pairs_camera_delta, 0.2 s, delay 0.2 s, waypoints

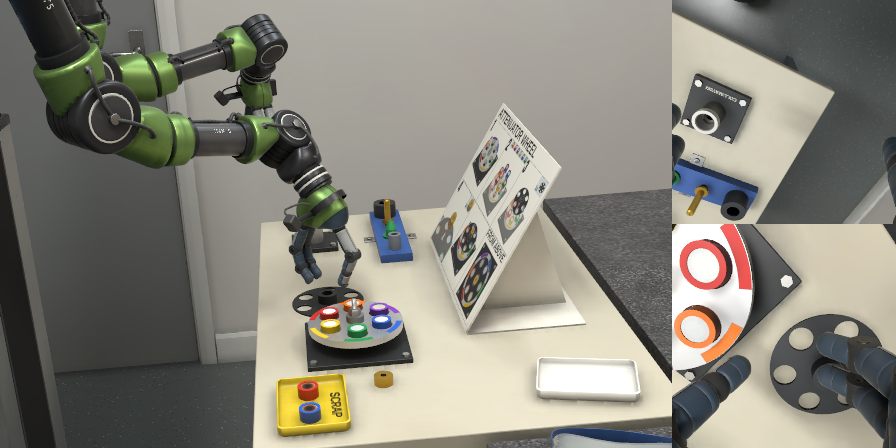R -14 84 1717, 7 94 33, -82 -14 56, 43, tips 0 -31 145, 12 30 147, -12 29 146. L -149 -152 2078, 7 94 34, -40 -29 87, 126, tips 0 75 145, 12 -74 147, -12 -74 147. Base. Camera 743, -7 -94 -34

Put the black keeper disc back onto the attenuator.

R: position x=-3 y=-1 z=+69 rotation rx=-0.7 ry=-16.7 rz=-6.1 grip=+1 thumb thumb_x=+0 thumb_y=+0 thumb_z=+0 index index_x=+0 index_y=+0 index_z=+0 middle middle_x=+0 middle_y=+0 middle_z=+0 | L: position x=+0 y=+0 z=+0 | base forward=+0 left=+0 turn_left=+0.0
